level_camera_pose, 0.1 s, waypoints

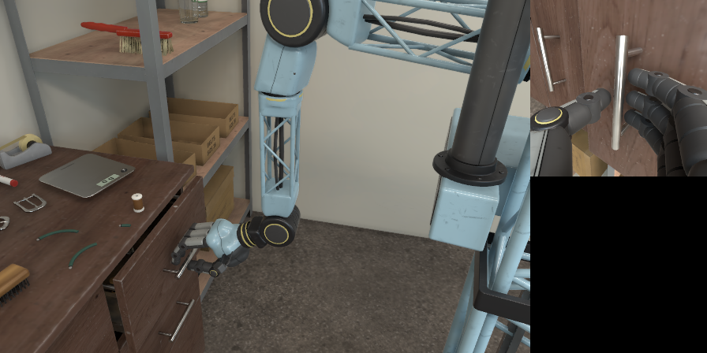R -188 730 846, -81 55 20, -53 -84 14, 18, tips 0 -22 176, 30 20 178, 0 20 178, -30 20 178. Camera 806, 0 50 86, 100 0 0
R453682462419555520447416514018t500500500i500500500m500500500r500500500

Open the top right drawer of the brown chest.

R453682462419555520447416514020t500499500i500501500m500501500r500501500
